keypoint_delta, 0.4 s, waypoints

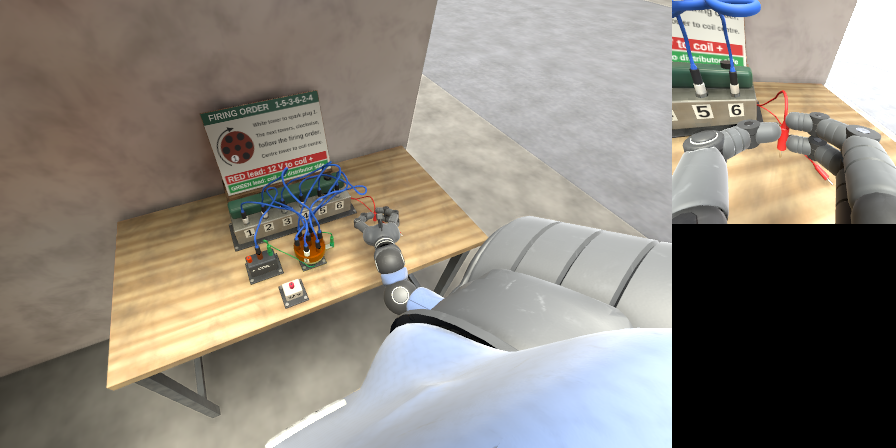R 130 763 687, -5 31 95, 99 -9 8, 5, tips 0 -15 158, 15 11 160, -15 14 160. Base. Head -38 50. Camera 899, 0 77 64, 100 0 0

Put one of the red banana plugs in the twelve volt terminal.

R477491432455474495442493497t500503498i500499499m500497499 B500500500
